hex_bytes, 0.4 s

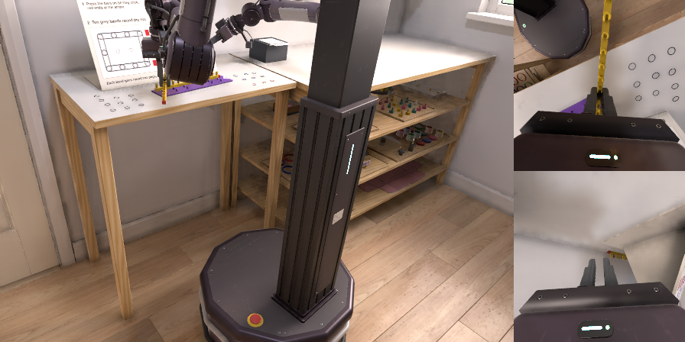R -173 350 1523, -80 60 6, -8 0 -100, 14. L -243 363 1094, 0 100 0, -98 -1 -17, 9. Base. Camera 1216, 3 51 86, 100 -7 0

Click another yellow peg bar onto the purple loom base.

7AF8208A97BA7F07C9DFF7FA7FB7F980E7F17F1FFF800800800
